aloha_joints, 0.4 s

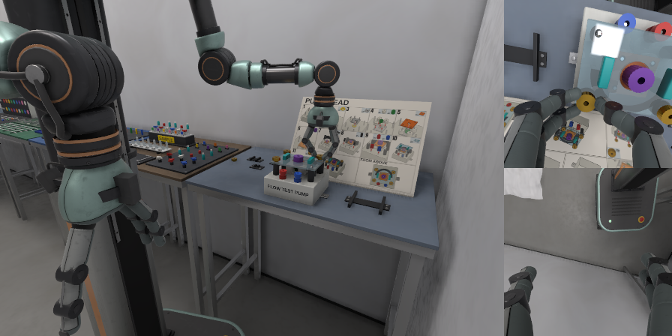R joints -44 19 125 13 -80 -79, 182 -290 137, 0 0 -100, 0 100 0, 126, tips 0 -75 146, 12 74 147, -12 74 147. L joints 3 10 88 10 -91 -10, 429 300 120, -1 0 -100, -98 18 1, 15, tips 0 16 145, 12 -16 145, -12 -16 146. Torso joints 945. Base. Camera 412 -512 374, -22 91 -35, 97 23 -2
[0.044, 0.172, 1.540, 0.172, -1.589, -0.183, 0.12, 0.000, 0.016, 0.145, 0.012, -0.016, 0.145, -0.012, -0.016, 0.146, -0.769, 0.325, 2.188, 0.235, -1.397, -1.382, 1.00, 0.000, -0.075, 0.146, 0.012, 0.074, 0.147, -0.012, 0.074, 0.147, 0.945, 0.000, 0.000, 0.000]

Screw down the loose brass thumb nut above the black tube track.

[0.044, 0.173, 1.539, 0.172, -1.584, -1.088, 0.00, 0.000, -0.003, 0.136, 0.012, -0.003, 0.141, -0.012, -0.001, 0.140, -0.769, 0.328, 2.187, 0.237, -1.396, -1.381, 1.00, 0.000, -0.075, 0.146, 0.012, 0.074, 0.147, -0.012, 0.074, 0.147, 0.945, 0.000, 0.000, 0.000]
